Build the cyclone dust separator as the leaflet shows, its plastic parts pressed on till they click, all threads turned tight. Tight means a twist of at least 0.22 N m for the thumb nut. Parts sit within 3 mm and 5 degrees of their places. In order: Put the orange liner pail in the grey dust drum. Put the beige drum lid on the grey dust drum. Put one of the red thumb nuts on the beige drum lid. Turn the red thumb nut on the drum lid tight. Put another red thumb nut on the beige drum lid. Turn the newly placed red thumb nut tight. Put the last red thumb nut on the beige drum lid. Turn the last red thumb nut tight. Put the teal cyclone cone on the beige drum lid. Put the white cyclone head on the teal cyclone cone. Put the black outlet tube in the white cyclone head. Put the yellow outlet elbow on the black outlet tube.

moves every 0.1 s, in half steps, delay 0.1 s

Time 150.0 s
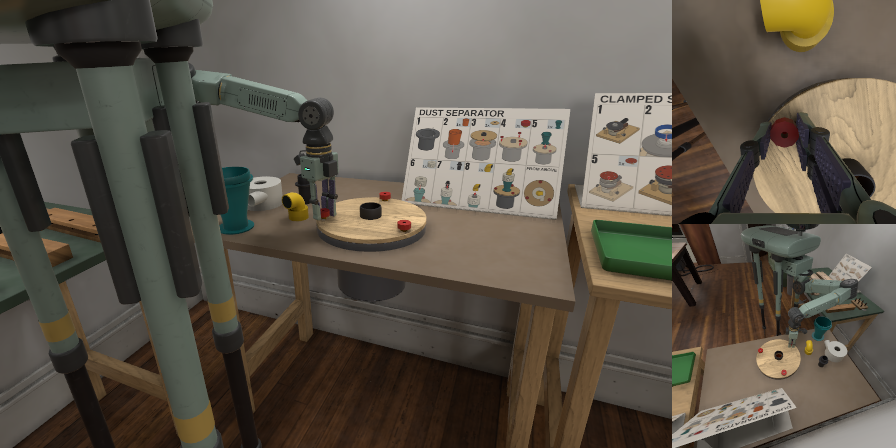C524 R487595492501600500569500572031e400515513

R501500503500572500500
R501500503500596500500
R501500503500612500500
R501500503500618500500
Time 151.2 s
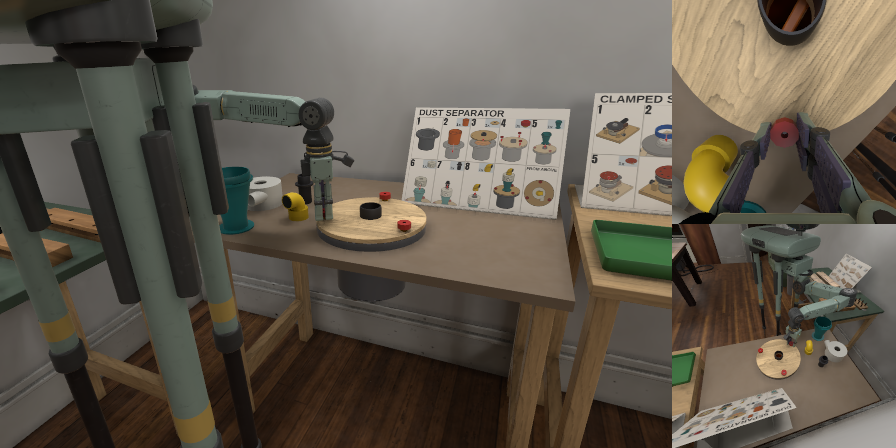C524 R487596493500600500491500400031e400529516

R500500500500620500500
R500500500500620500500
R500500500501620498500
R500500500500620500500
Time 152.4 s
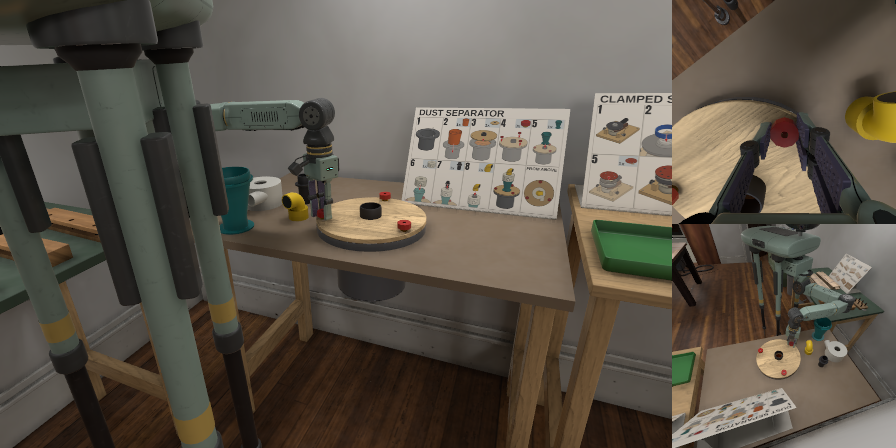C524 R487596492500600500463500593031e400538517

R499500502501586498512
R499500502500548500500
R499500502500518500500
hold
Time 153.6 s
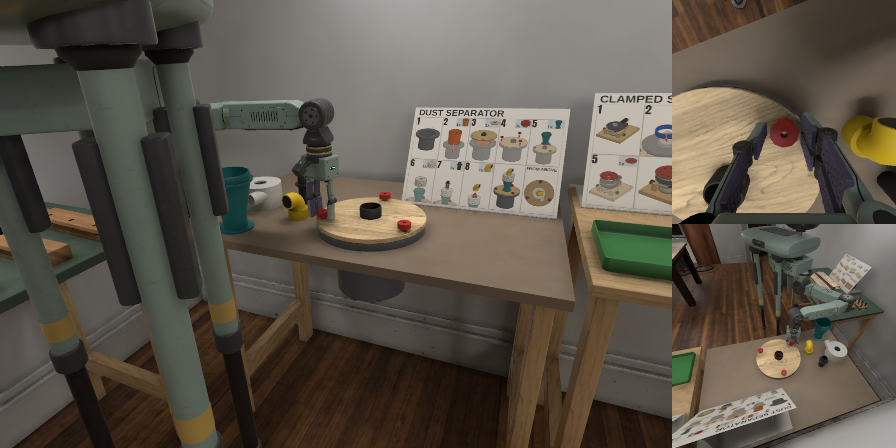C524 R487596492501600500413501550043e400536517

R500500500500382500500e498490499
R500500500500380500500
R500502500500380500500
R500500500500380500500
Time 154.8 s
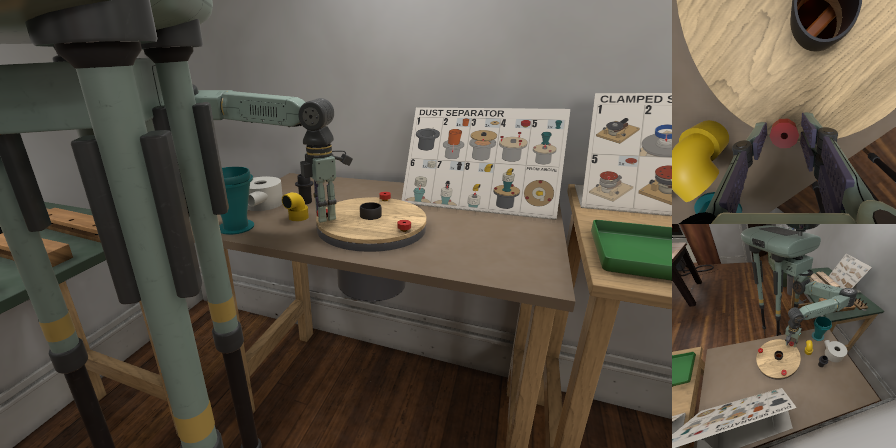C524 R487596492501600500556499417043e400527516

R500500500500380500500
R500500500499380502500
R500498500499384502500
R500500500500400500500
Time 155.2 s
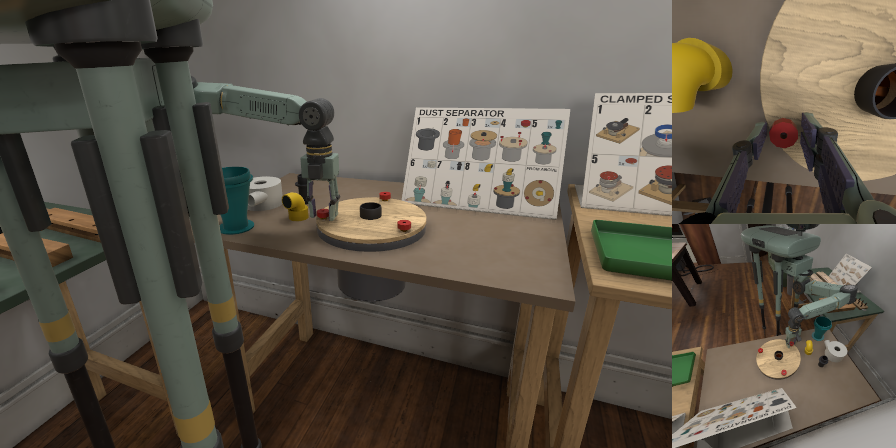C524 R487596493500600500600500492043e400521515

R498500499500424500483
R500500500500458500500
hold
R500500500
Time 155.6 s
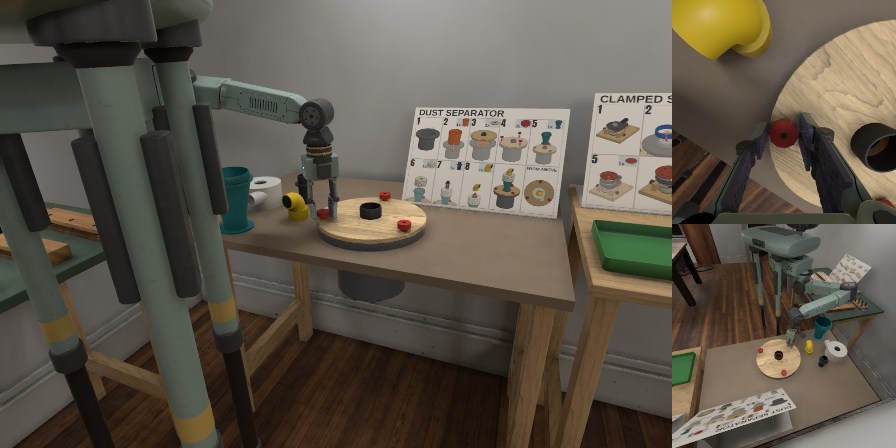C524 R487596492500600500596500528032e400519514

hold
hold
R502500501501500498492
hold
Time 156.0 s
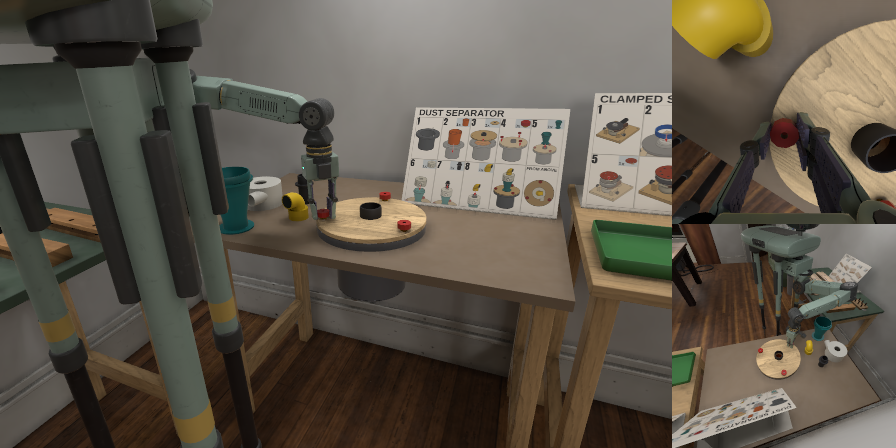C524 R487596492500600500596500528031e400519514

hold
R502500501500500500504
hold
hold
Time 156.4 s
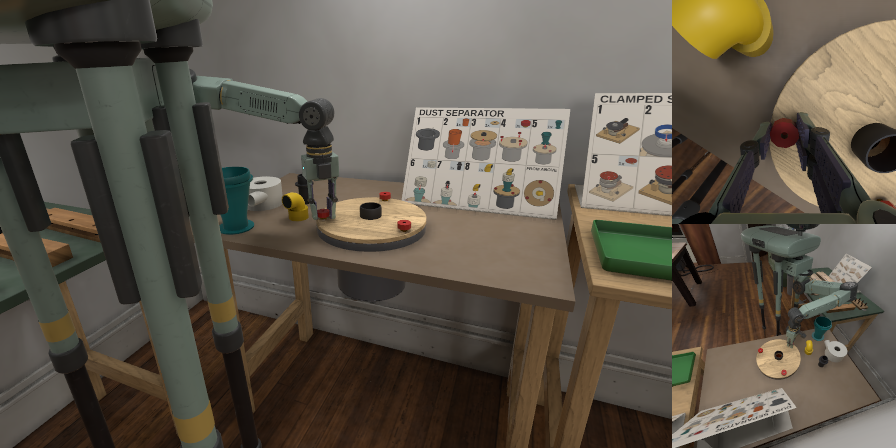C524 R487596492500600500596500528031e400519514

R502500501501530498500e497514503
R502500501501564498500
R502500501500592500500
R502500501500608500500
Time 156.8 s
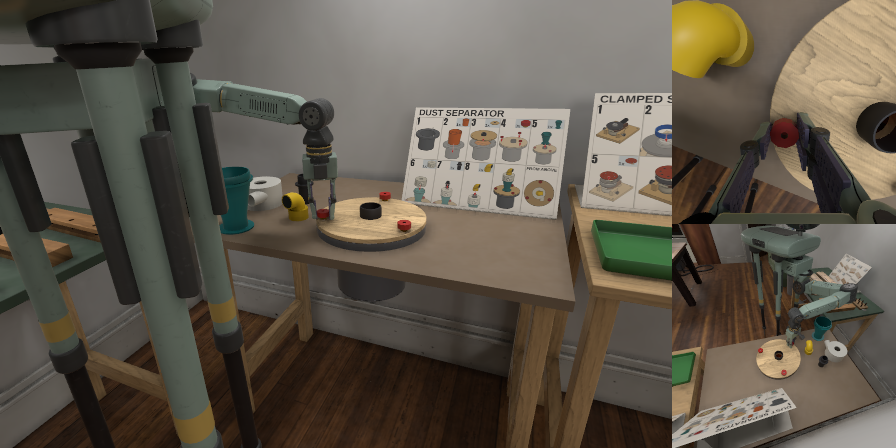C524 R487596492500600500599500487031e400522515

R502500501501618498500
R502500501501618498500
R502500501500622500500
R500500500500620500500
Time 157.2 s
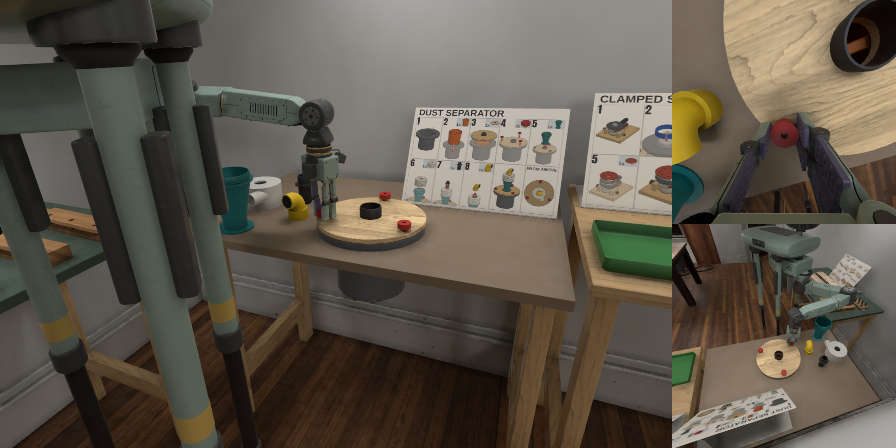C524 R487596492500600500552500415031e400526516

R500500500500620500500
R500500500500618500500
R500500500500616500500e499524504
R500500500500618500500
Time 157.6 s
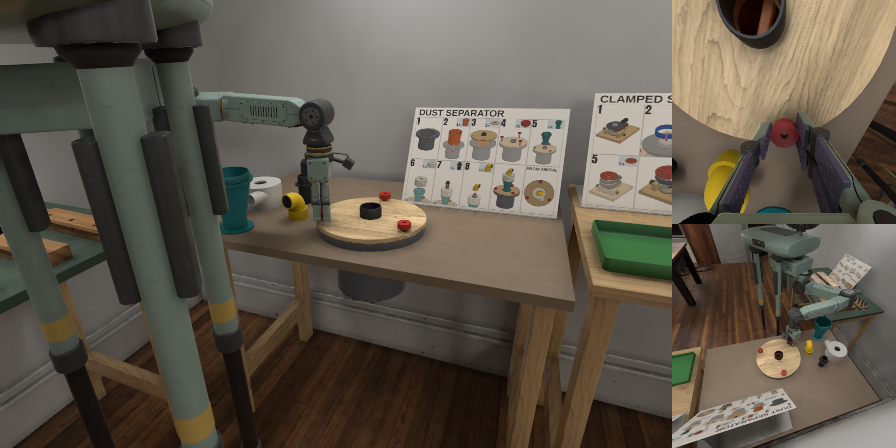C524 R487596492500600500465500406031e400531517

R500500500500618500500
R500500500500618500500
R500500500500620500500
R499500502500622500500
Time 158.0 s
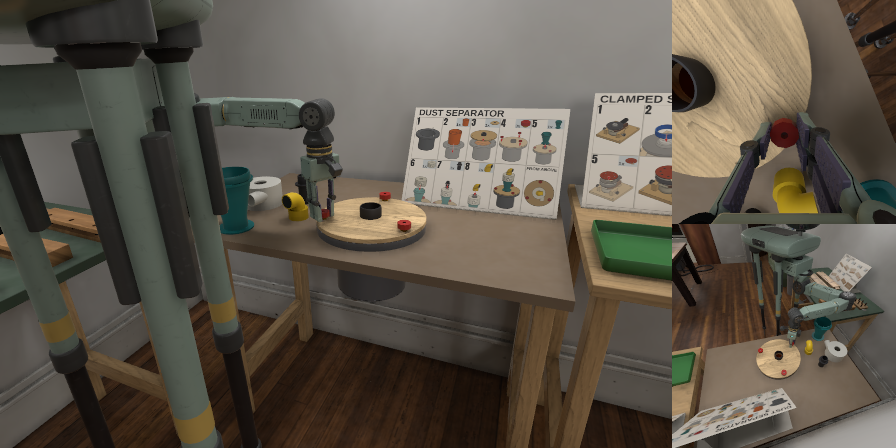C524 R487596492500600500405500469031e400534517

R499500502500618500500
R499500502500620500500
R499500502500616500500
R499500502500618500500
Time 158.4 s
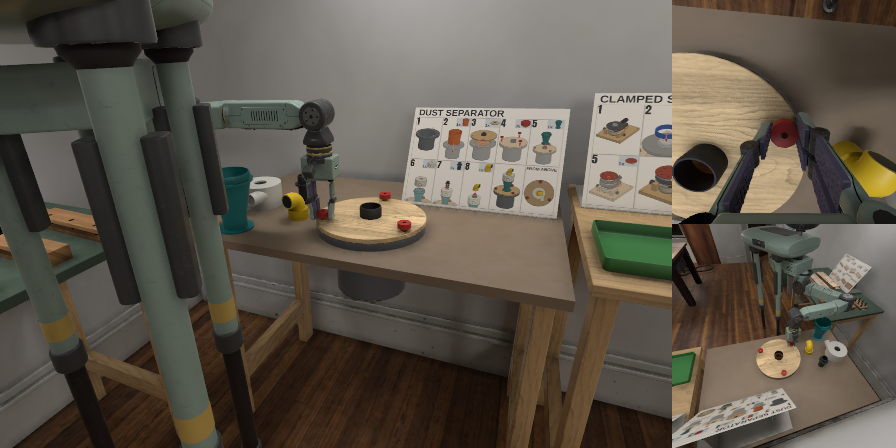C524 R487596492500600500416500554031e400536517

R499500502500620500500
R499500502501616498500e500516500
R499500502501600498500
R501500503500578500512
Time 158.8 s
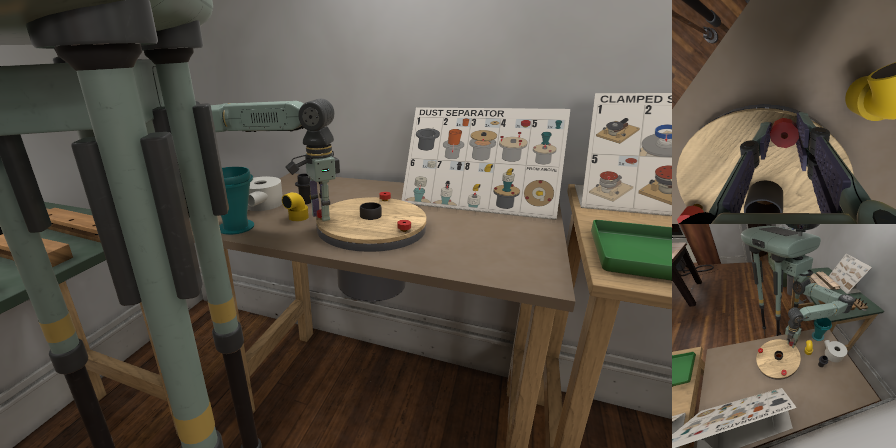C524 R487596492500600500484500599031e400539517

R501500503500544500500
hold
hold
R501500498500494500500
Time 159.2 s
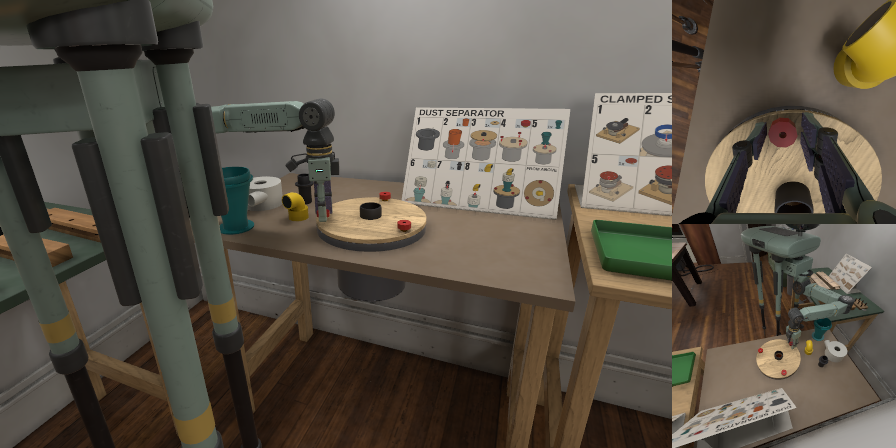C524 R487596493500600500503500600043e400540517

R500500500500470500500
R500500500500440500500
R500500500500410500500
R500500500500392500500e500496500
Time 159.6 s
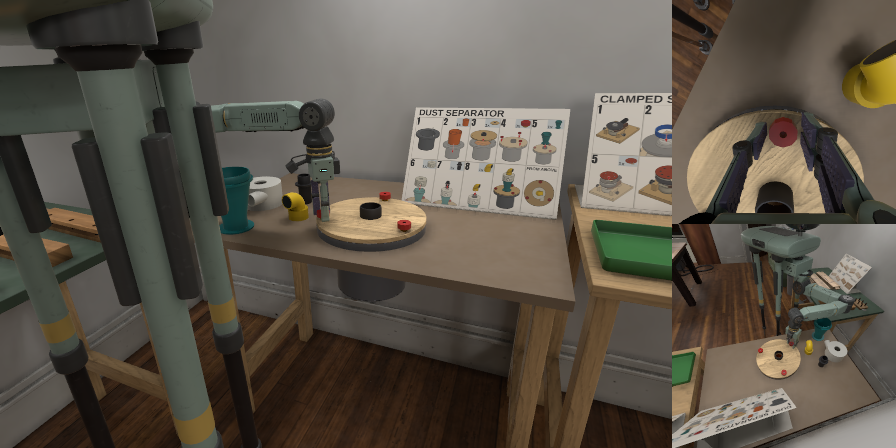C524 R487596493500600500463500593043e400538517

R500500500500382500500
R500500500500380500500
R498500499500382500500
R500500500498382499500
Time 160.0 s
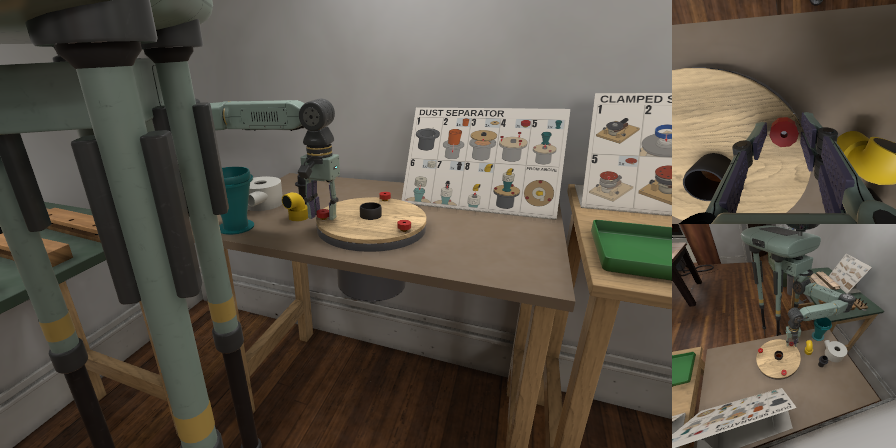C524 R487596492500600500405500530043e400536517

R500500500498380499500
R500500500500382500500e498492499
R500500500500382500500
R500500500500380500500
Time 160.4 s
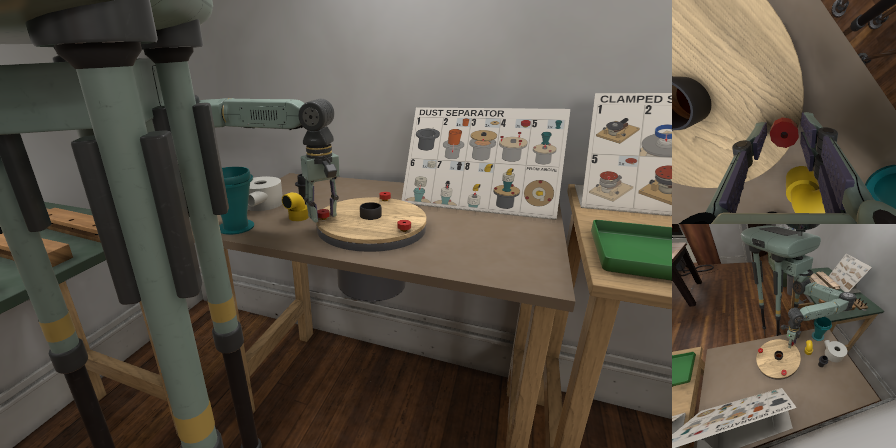C524 R487596492501600500418500443043e400534517

R500500500500384500500
R500500500500382500500
R500500500500380500500
R500500500500380500500
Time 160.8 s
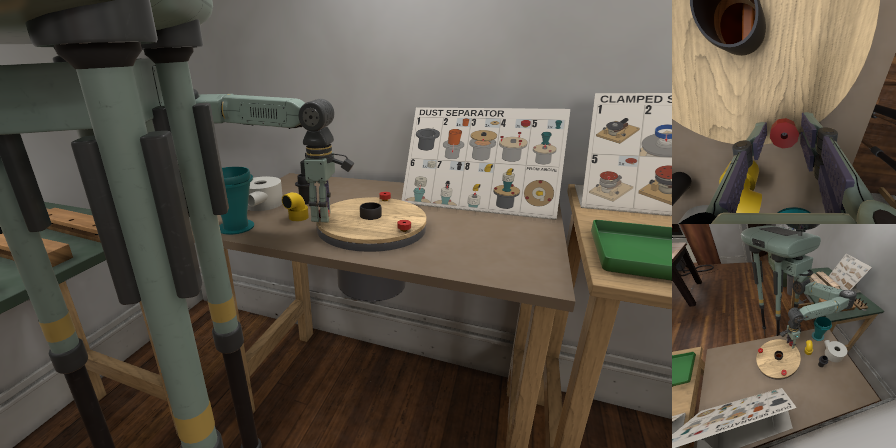C524 R487596493500600500493500400043e400530516

R500500500498382499500e499486497
R500498500498382499500
R499500502500380500500
R500500500500382500500e501482496
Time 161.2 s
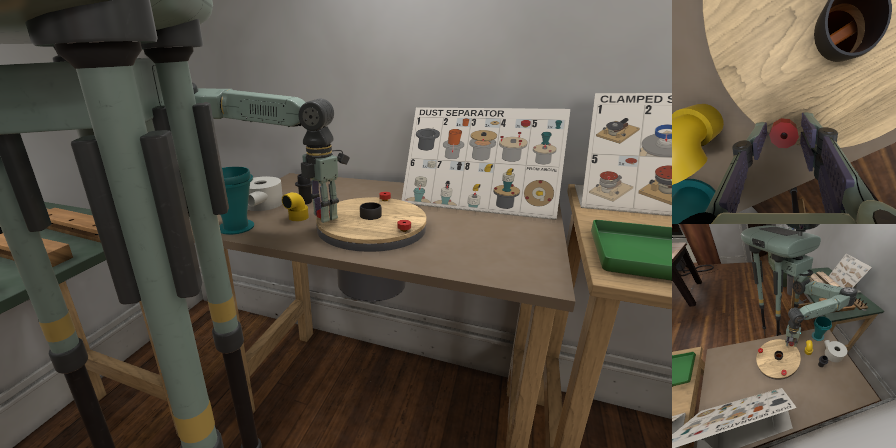C524 R487596493501600500573500432043e400525516

R500500500500380500500
R500500500500384500500
R500500500498402499500
R500500500498424499483
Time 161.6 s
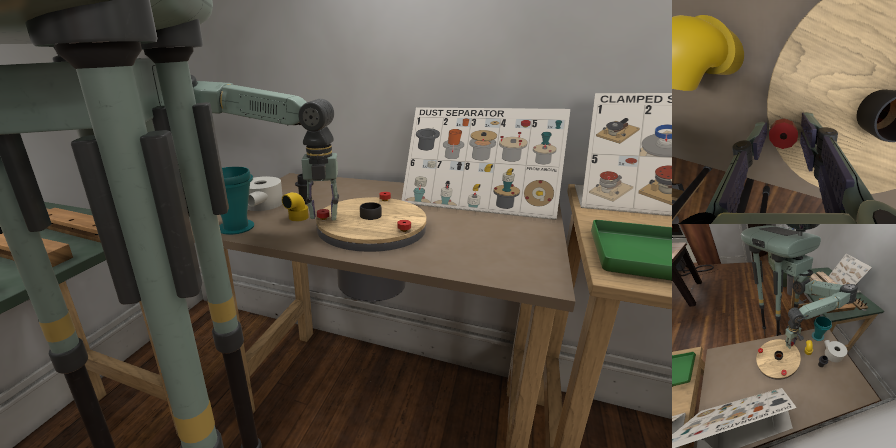C524 R487596492501600500600499509043e400521515

R500500500500456500500
hold
hold
hold
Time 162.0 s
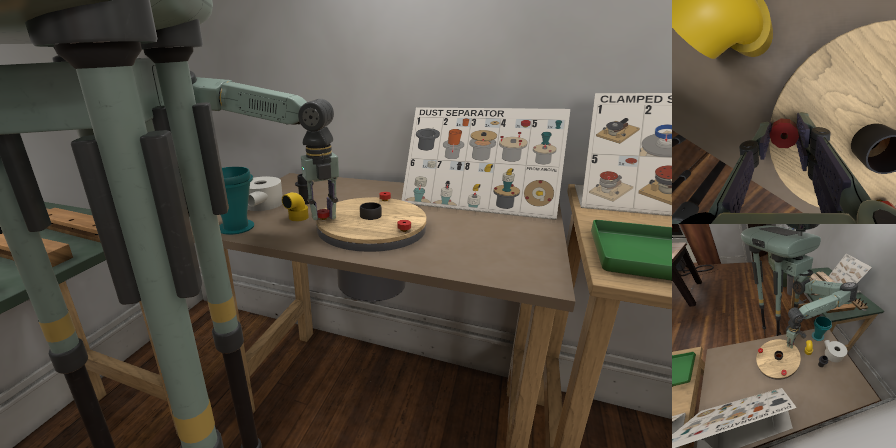C524 R487596492501600500596499528032e400520514

R500500500500500500500
R502500501500500500493
R502500501500500500504
hold
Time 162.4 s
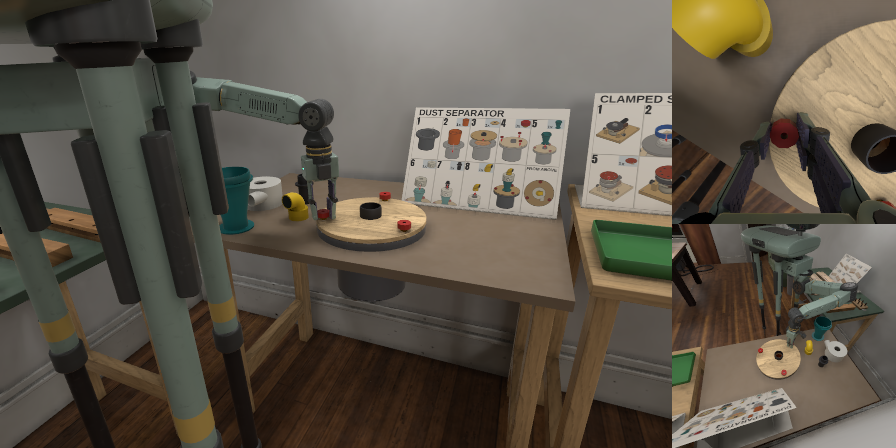C524 R487596492500600500596500528031e400520514

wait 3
R502500501500530500500
R502500501500564500500e498520506
R502500501500592500500
R500500500500610500500
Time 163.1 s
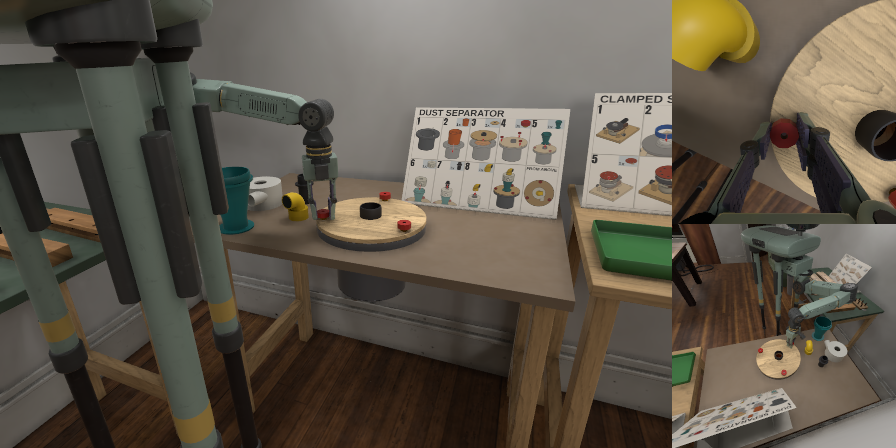C524 R487596492500600500600500497031e400523515

R500500500500618500500
R500500500500620500500
R500500500500618500500
R500500500500618500500
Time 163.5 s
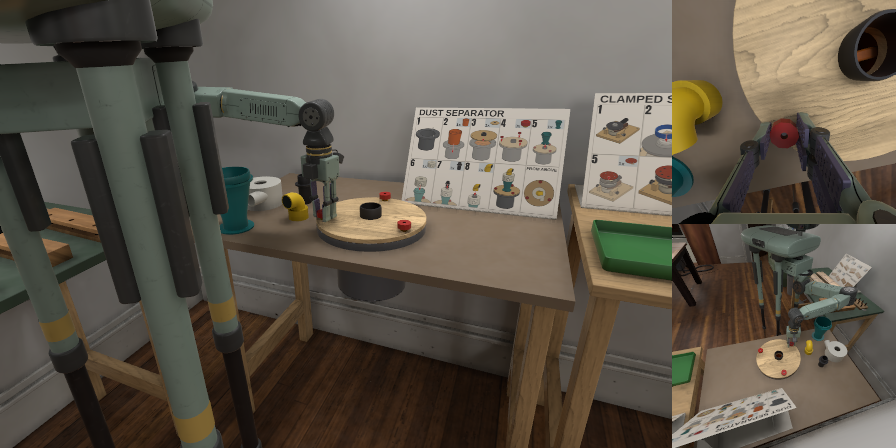C524 R487596492500600500561500421031e400527516

R500500500500618500500
R500500500500616500500e499524504
R500500500501620498500
R500500500501618498500
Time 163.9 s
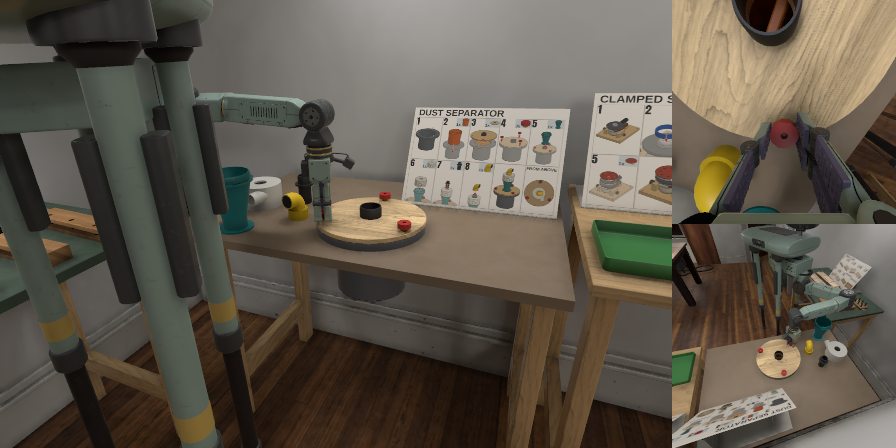C524 R487596492500600500477500403031e400532517

R500500500500620500500
R499500502500618500500
R499500502501620498500
R499500502503620499500
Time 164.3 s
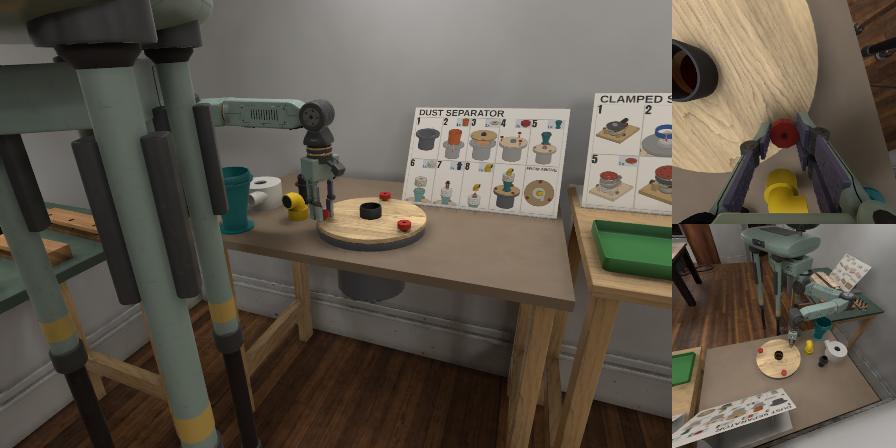C524 R487596492500600499409500458031e400535517

R499500502503618499500
R499500502501618498500
R499500502501620498500
R499500502501620498500e497518501
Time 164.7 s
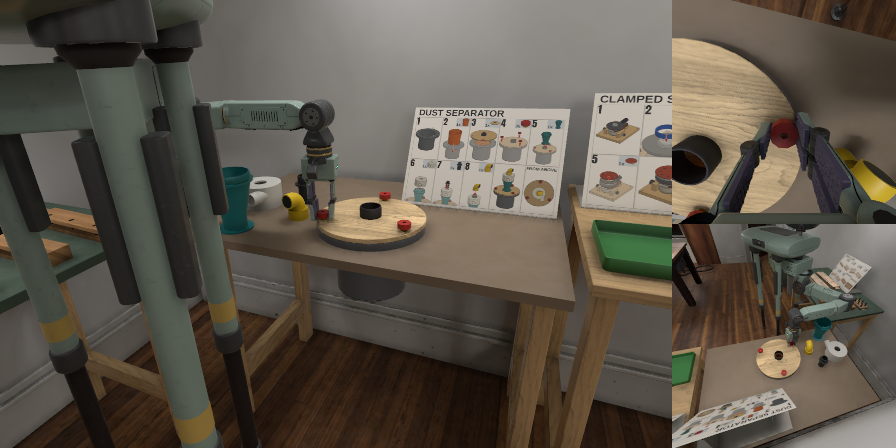C524 R487596492500600499411500545031e400537517

R501500503501618498500
R501500503501616498500
R501500503501598498500
R501500503501578498512
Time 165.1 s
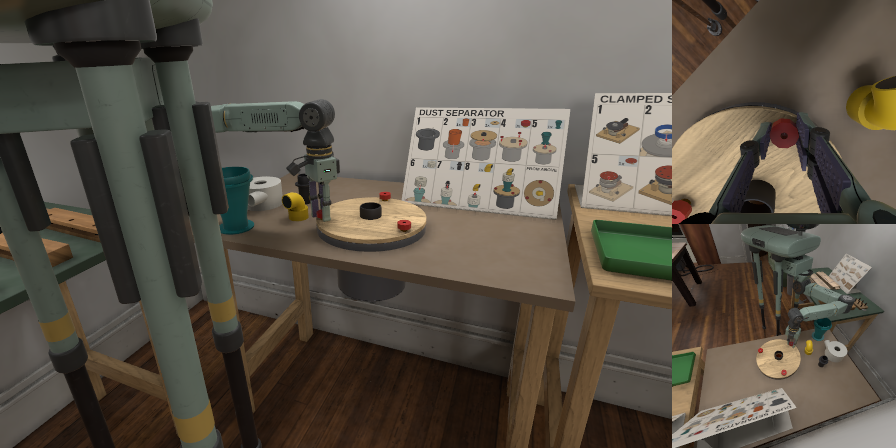C524 R487596492500600500477500597031e400539517

R501500503501542498500
hold
hold
R501500498500496500500
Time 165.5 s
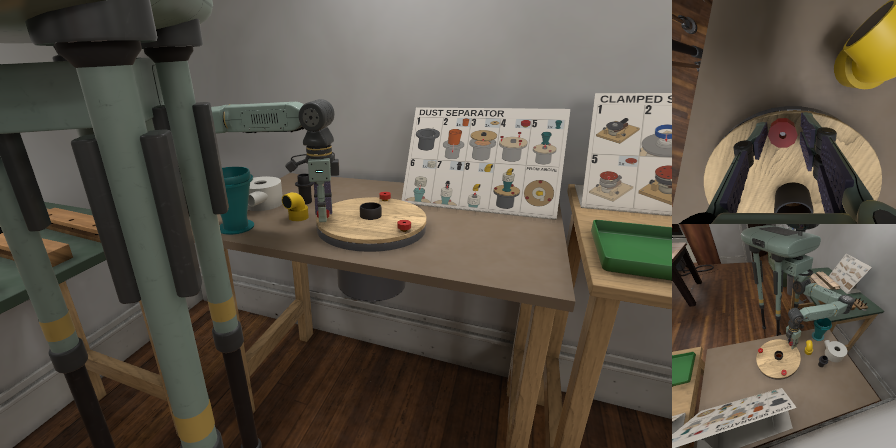C524 R487596493500600500503500600043e400539517

R500500500500470500500
R500500500500440500500
R500500500498412499500
R500500500498392499500e498496499
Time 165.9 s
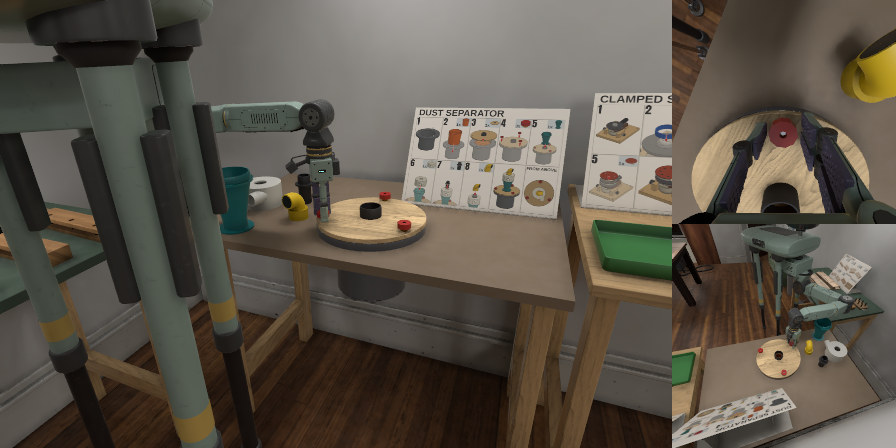C524 R487596493501600500473500596043e400538517

R500500500500380500500
R500500500500382500500
R500500500500384500500
R498500499498382499500e501492498
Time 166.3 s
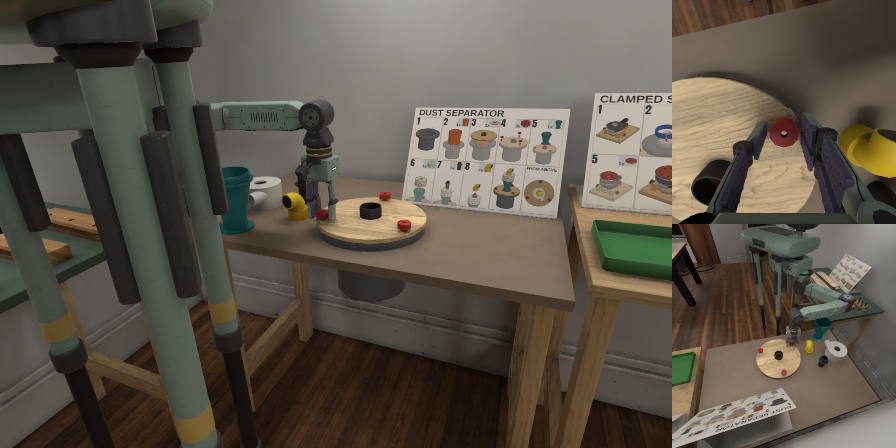C524 R487596493501600500408501540043e400536517

R500500500498380499500
R500500500500380500500
R500500500499380502500
R500498500498382499500e498494499
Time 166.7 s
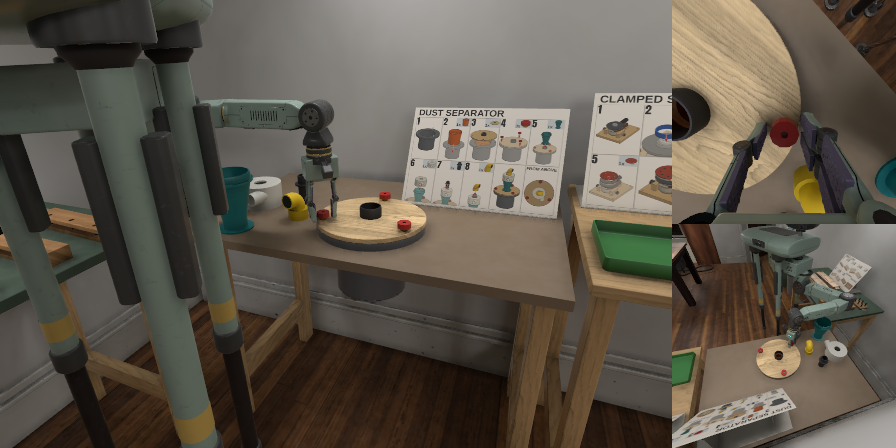C524 R487597492500600500412500453043e400533517

R500500500500382500500
R500500500500382500500
R500500500500382500500
R500500500500380500500
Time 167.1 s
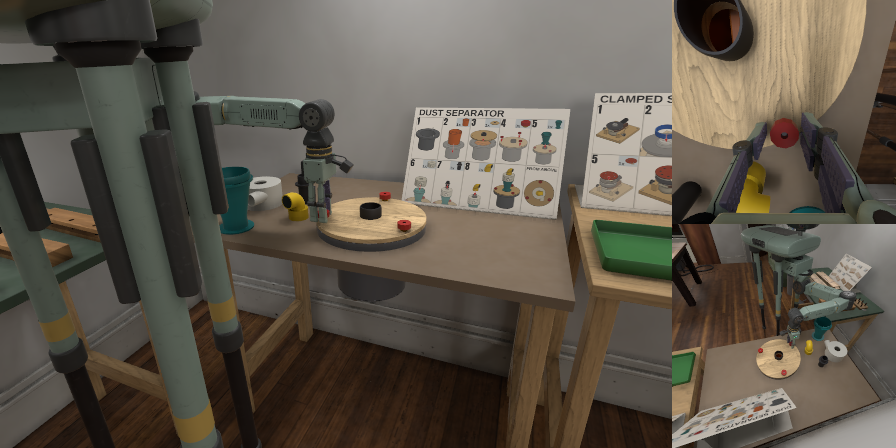C524 R487596492500600500482500402043e400531517

R500500500500382500500
R500500500498382499500
R500500500498380499500
R499500502500380500500e499486497
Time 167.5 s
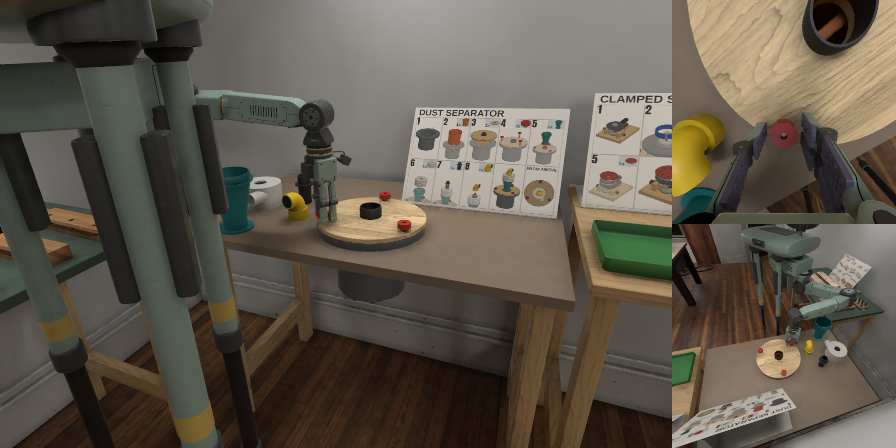C524 R487597492501600500566499425043e400526516

R500500500500382500500
R500500500500386500500
R500498500500400500500
R500500500500424500483
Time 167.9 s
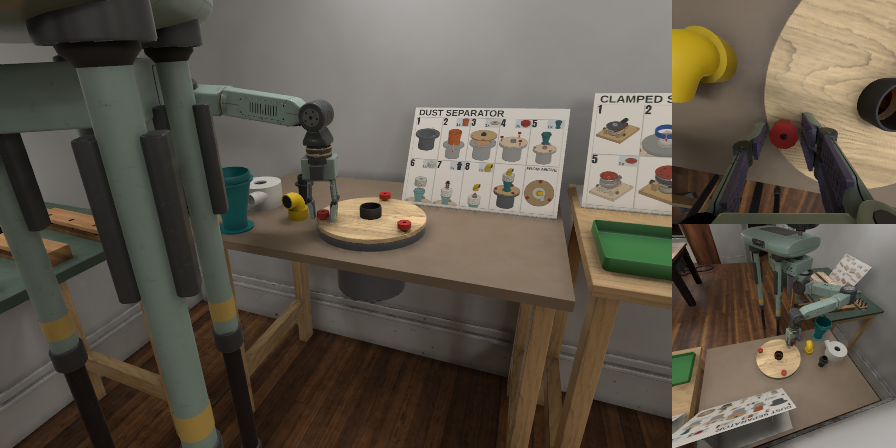C524 R487597493501600500600499502043e400522515

R500500500500458500500
hold
hold
hold
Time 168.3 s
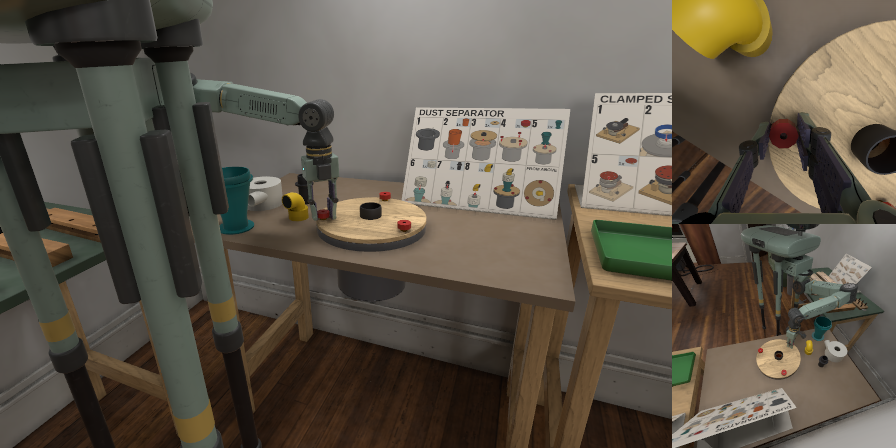C524 R487596493500600500596499528031e400521515

R500500500498500499500
R500500500498500499493
R500500500500500500500
hold
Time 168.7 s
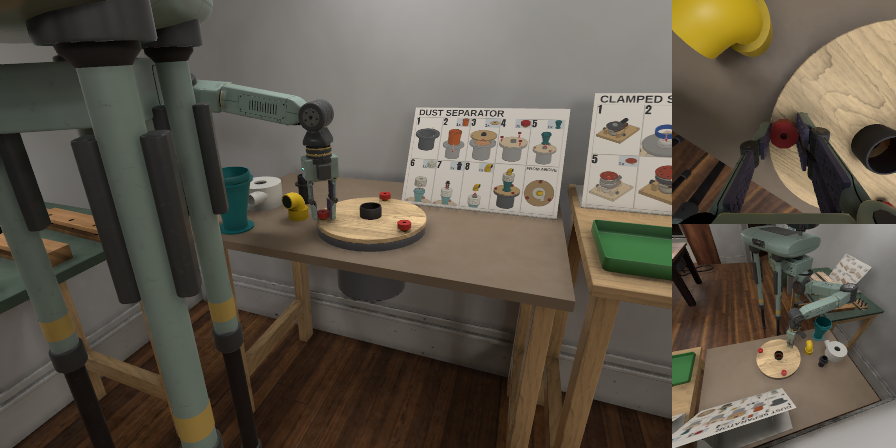C524 R487596493501600500596499528031e400521515

hold
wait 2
R500500500500530500500
R500500500500564500500
R500500500500592500500
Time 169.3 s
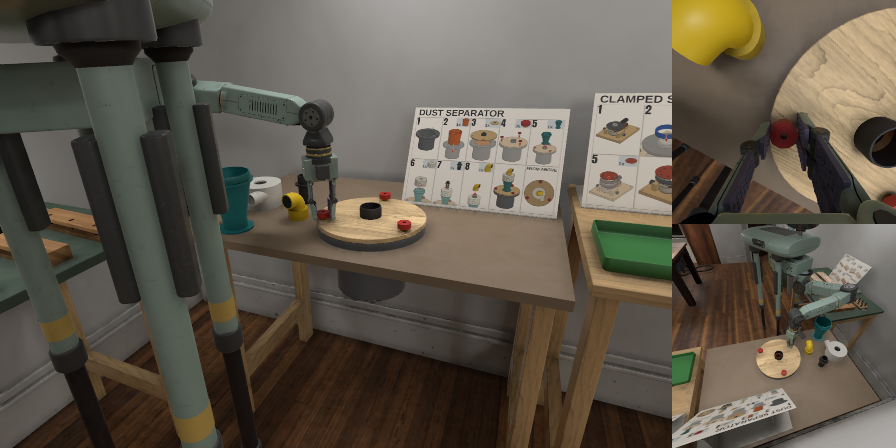C524 R487597493501600500600499505031e400522515

R500500500500608500500
R500500500500614500500
R500500500500620500500e498526506
R500500500500620500500
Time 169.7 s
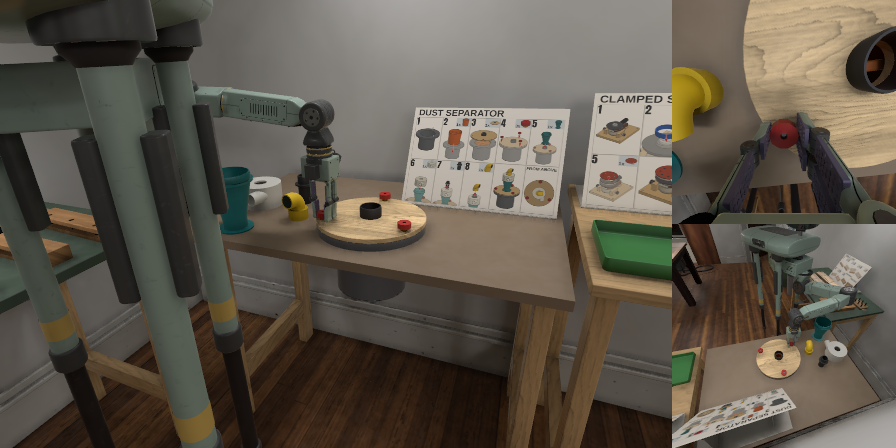C524 R487597493500600500570499428031e400527516

R500500500501620498500
R500500500501618498500
R500500500501618498500
R499500502501620498500
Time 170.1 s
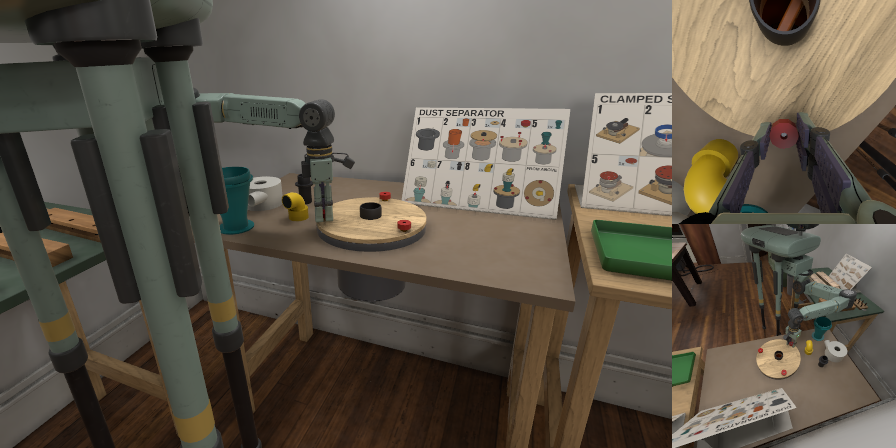C524 R487597492500600500487500401031e400531517

R499500502501618498500
R499500502501618498500e497518501
R499500502501616498500
R499500502501618498500
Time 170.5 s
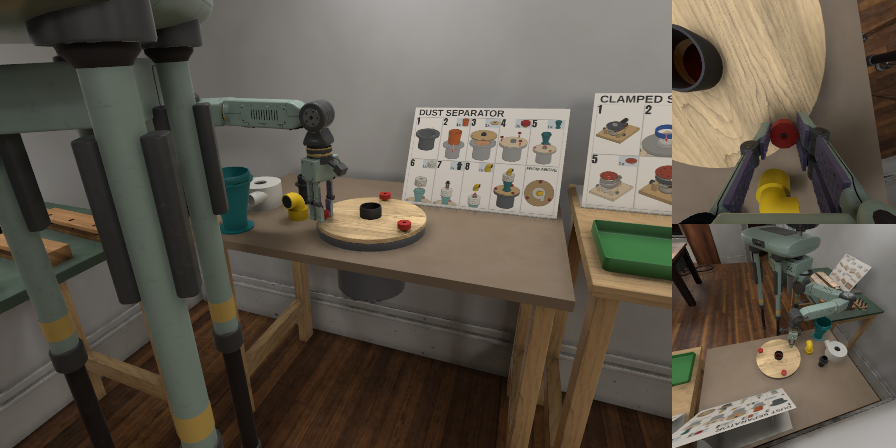C524 R487597492500600499415500448031e400534517

R499500502501620498500
R499500502501618498500
R501500503501620498500
R501500503501618498500
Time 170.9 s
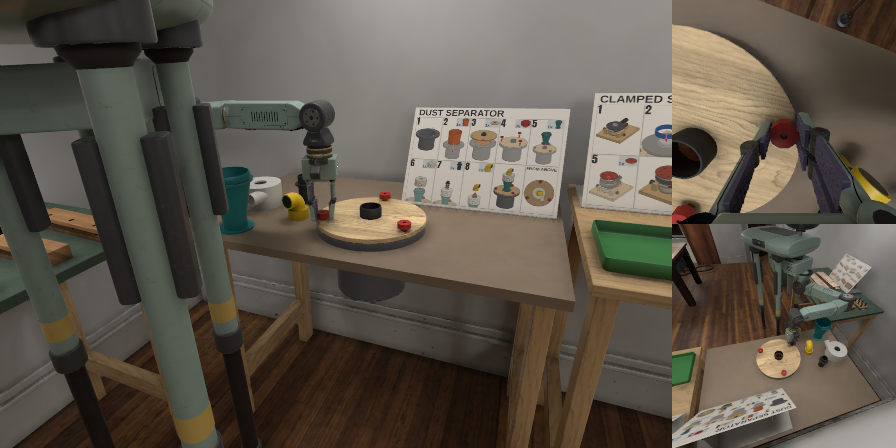C524 R487597492500600500406500534031e400536517

R501500503501620498500e497516501
R501500503501618498500
R501500503501616498500
R501500503499600497500
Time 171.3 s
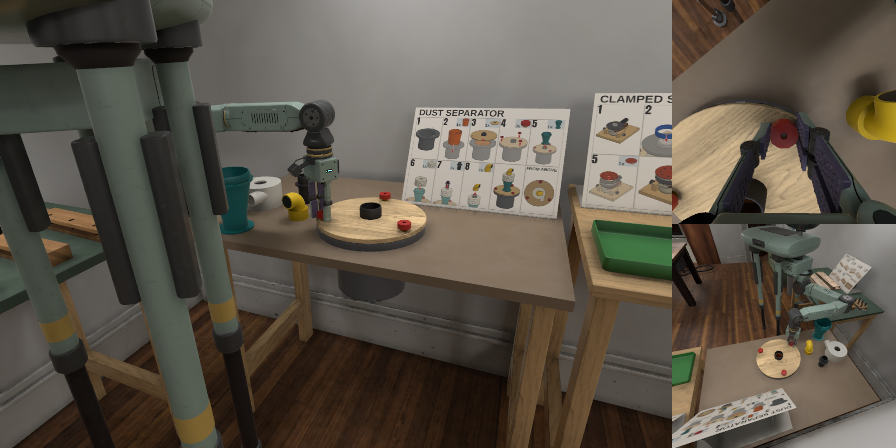C524 R487597492500600500467500594031e400539517

R501500503499578497512
R502500501499546497500
hold
hold
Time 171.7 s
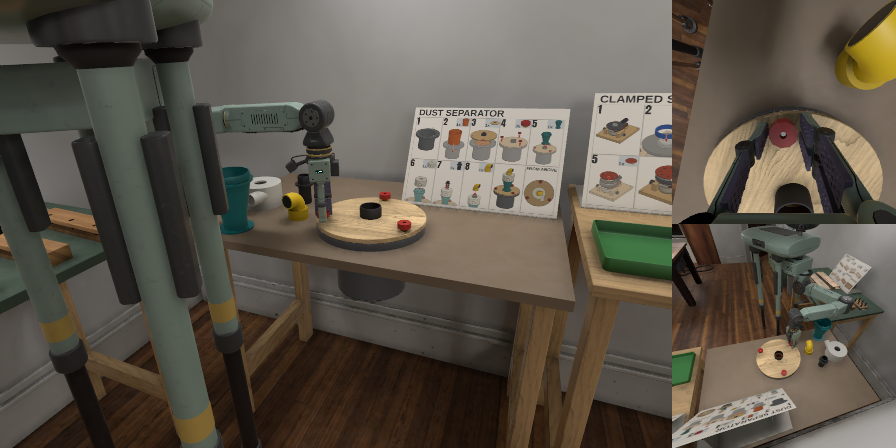C524 R487597493501600500504500600043e400540517

R500500500500492500500
R500500500500460500500
R500500500500424500500
R500500500500398500500e500496500
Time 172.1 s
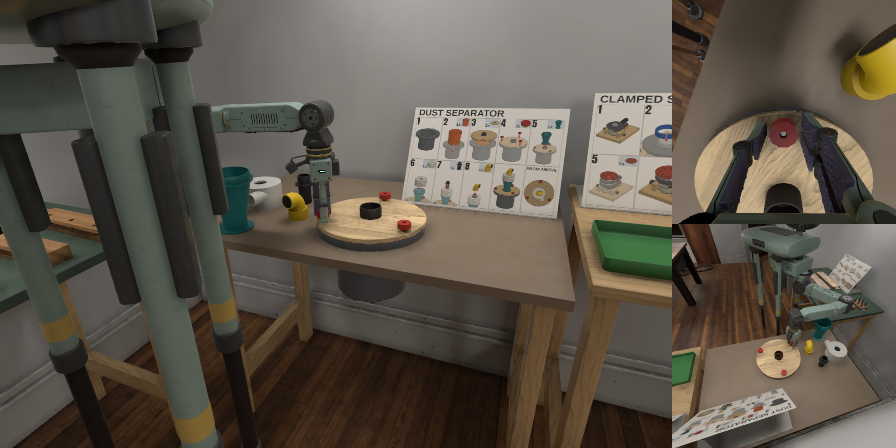C524 R487597492501600500473500596043e400539517

R500500500500388500500
R500500500500384500500
R500500500498380499500
R500500500498382499500
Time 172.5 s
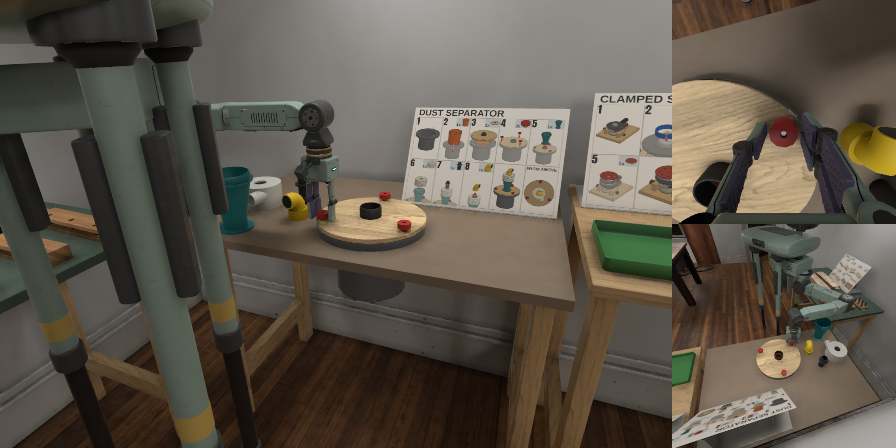C524 R487597492501600500409501542043e400537517

R500500500499382502500e500492500
R500500500500380500500
R500500500500382500500
R500500500500382500500
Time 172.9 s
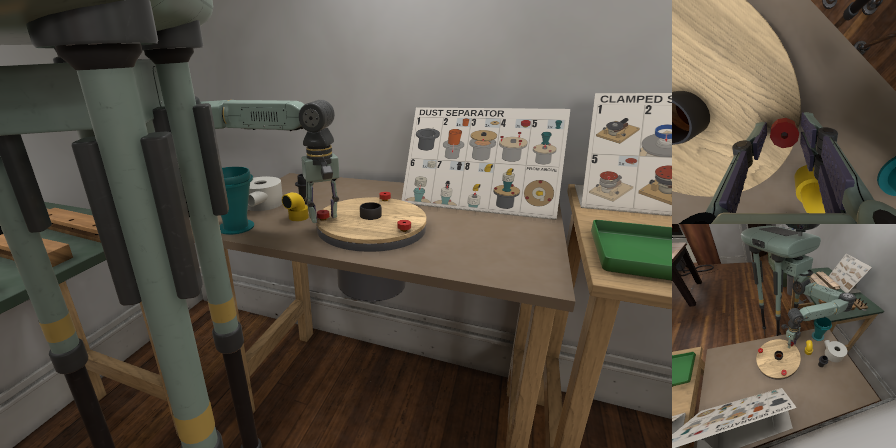C524 R487597492500600500411500455043e400534517

R500500500500382500500
R500500500498380499500e498494499
R500500500498380499500
R500500500500380500500
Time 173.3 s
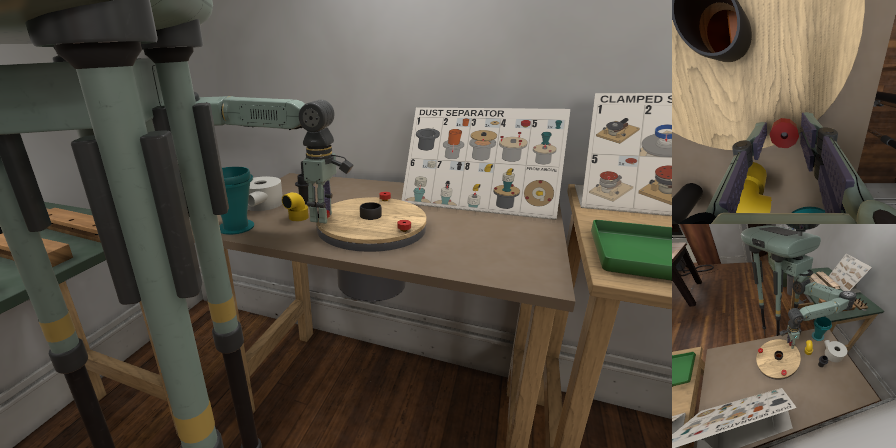C524 R487597492501600500479500402043e400532517

R500500500500380500500
R500498500500382500500
R500500500500382500500
R500500500500382500500
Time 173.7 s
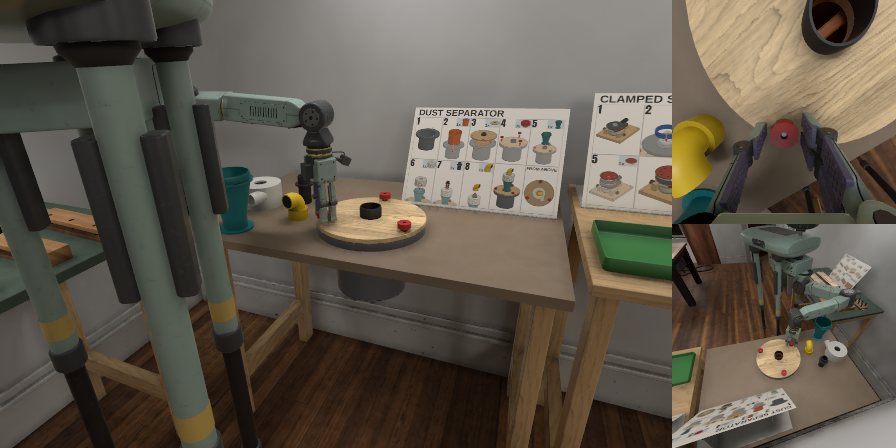C524 R487597492501600500563500423043e400528516

R500500500500380500500e503486497
R500500500498382499500
R500500500498384499500
R499498502500382500500
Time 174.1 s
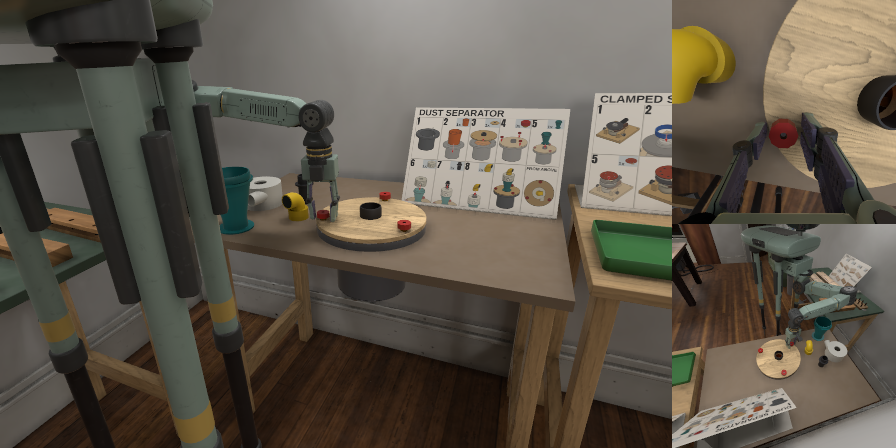C524 R487597493501600500600499502043e400524515

R500500500500384500500
R500500500500392500500
R500500500498406499460
R500500500498444499460
